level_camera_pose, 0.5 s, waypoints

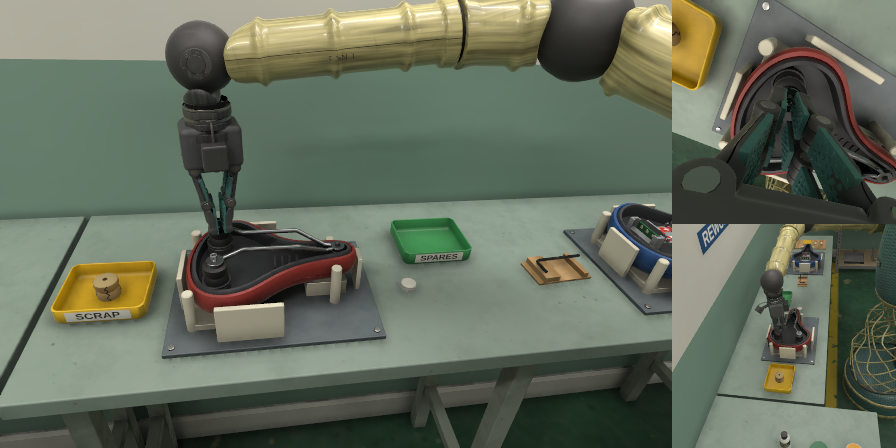R -159 388 581, 2 100 -7, 94 1 35, 8. Camera 511, 3 56 83, 100 -5 0
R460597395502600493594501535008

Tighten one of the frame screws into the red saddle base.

R457597396496600494579499439000
